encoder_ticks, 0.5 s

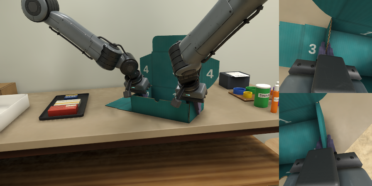R joints -17 19 -53 83 38 -34 33, 258 -138 29, 53 -5 -85, -9 -100 0, 14. L joints -3 22 -68 79 29 -39 43, 299 97 22, 51 -5 -86, -9 -100 1, 6. Torso joints 714. Base. Camera -501 -320 317, 84 46 -28, 47 -88 -4
1850,2269,1440,2996,2475,1662,2421,14,2017,2302,1278,2947,2375,1601,2537,6,714,0,0,2048

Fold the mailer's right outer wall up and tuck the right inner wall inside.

1855,2254,1439,2950,2467,1693,2437,10,2015,2295,1270,2923,2387,1619,2538,0,711,0,0,2048
